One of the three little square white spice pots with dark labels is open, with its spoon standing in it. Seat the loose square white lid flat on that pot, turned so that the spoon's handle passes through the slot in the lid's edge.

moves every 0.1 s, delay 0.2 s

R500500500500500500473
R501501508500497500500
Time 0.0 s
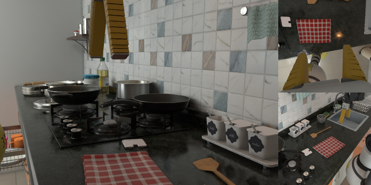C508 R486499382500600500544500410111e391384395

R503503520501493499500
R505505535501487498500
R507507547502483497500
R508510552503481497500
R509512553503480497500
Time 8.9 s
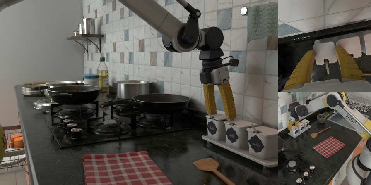C508 R571548469523597505543495410069e466438428

hold
hold
hold
hold
R500497500
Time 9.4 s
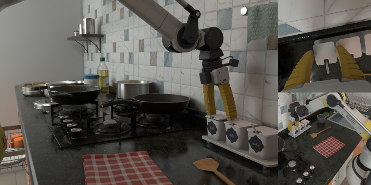C508 R571548469523597505543495410075e466439428

R500492500
R499483500500500500536
R497472499
R493467497501500501500
R488468494502500501500
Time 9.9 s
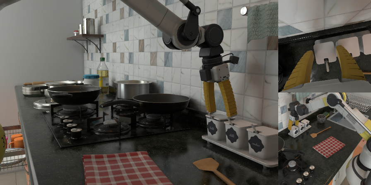C508 R571545469523597505543495410075e465436427

R484473492503500501500
R482479492503499501500
R484486492
R489492494501500501500
R494497497
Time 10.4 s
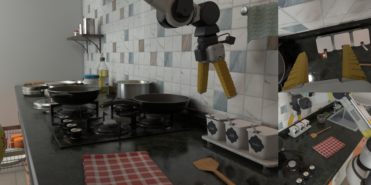C508 R564529466521597509544499410111e457423423

hold
hold
R500500500
hold
R503502501500500500467
R509506505499500500500
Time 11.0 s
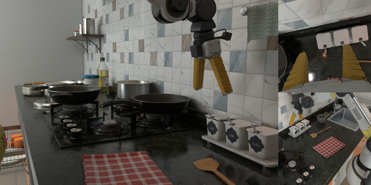C508 R561527464520597510544500410111e455419422

R515513508498500499500
R518520509498500499500
R516525508498500499500
R512528506498501498500
R507528504498501498500
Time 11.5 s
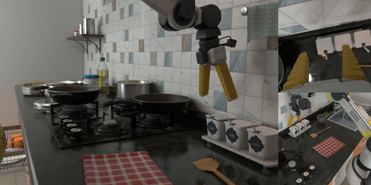C508 R567534467521598507544497410097e460426424

R504524502499500499500
R502518500
R501513500
R500509500
R500506500
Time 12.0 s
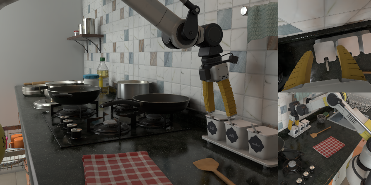C508 R570546469523597505543495410078e465436427

R500503500
R499501501
R499501502
R499500502
hold
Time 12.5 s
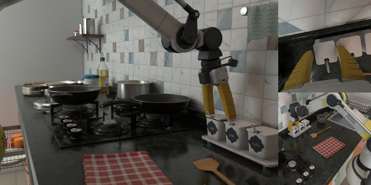C508 R570548469523597505543495410078e465438428

hold
hold
hold
hold
hold
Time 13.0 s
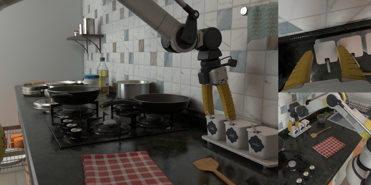C508 R570548470523597505543495410078e465438428

hold
hold
hold
hold
hold
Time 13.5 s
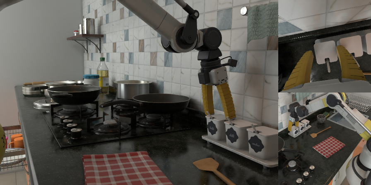C508 R570548470523597505543495410078e465438428

hold
hold
hold
hold
hold
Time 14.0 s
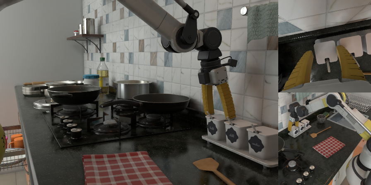C508 R570548470523597505543495410078e465438428

hold
hold
R500499500
R500498499
R500494499
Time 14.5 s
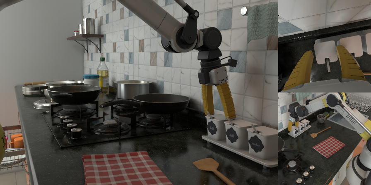C508 R570548470523597505543495410078e465438428

R500488499500500500533
R498478499
R495469498501500500500
R490466496502500501500
R486469493502500501500
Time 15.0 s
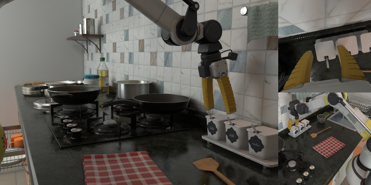C508 R569541469523597505543495410089e464435427

R484476492502500501500
R483483492502499501500
R486490494502499501500
R491495496501500501500
R496498498
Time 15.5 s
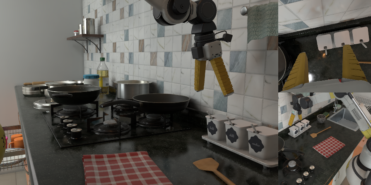C508 R561528465521597509544499410111e456421423

hold
hold
hold
R500500500
hold
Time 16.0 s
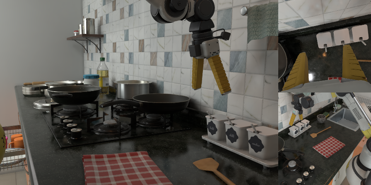C508 R560527465520597510544500410111e454419422

hold
hold
hold
hold
hold
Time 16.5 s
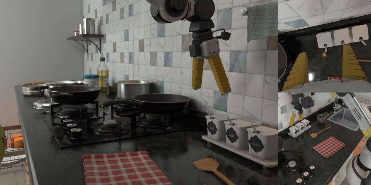C508 R560527465520597510544500410111e454419422

hold
hold
hold
hold
hold
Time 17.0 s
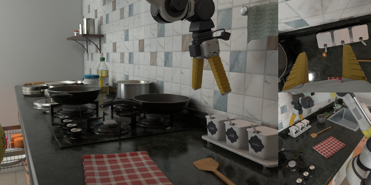C508 R560527465520597510544500410111e454419422

hold
hold
hold
hold
hold
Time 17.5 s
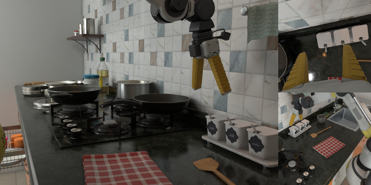C508 R560527465520597510544500410111e454419422

hold
hold
hold
hold
hold
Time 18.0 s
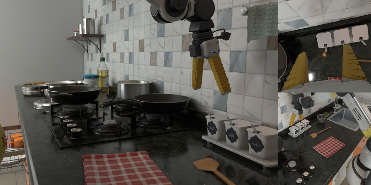C508 R560527465520597510544500410111e454419422

hold
hold
hold
hold
hold
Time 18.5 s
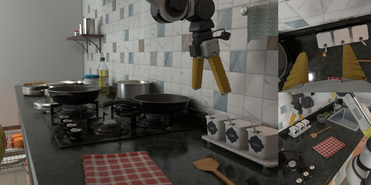C508 R560527465520597510544500410111e454419422

hold
hold
hold
hold
hold
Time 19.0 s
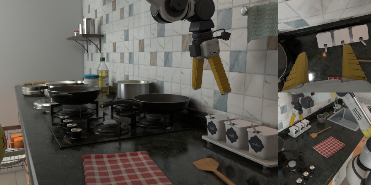C508 R560527465520597510544500410111e454419422

hold
hold
hold
hold
hold
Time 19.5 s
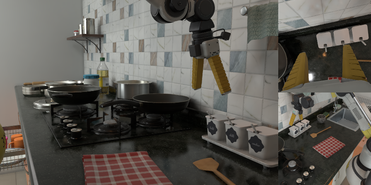C508 R560527465520597510544500410111e454419422

done
